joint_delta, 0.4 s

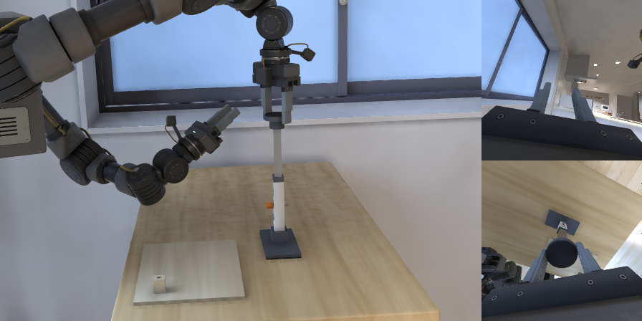R joints 115 7 -124 62 -74 36 127, 643 -167 1061, 1 1 -100, 28 -96 -1, 54. L joints 32 6 -69 82 72 6 -168, 626 76 1035, 81 3 58, 3 -100 1, 41. Torso joints 737. Base. Camera -37 -1617 1367, 36 90 -25, 92 -38 -3

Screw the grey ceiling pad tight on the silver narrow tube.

R505499490505510506518491 B500500500
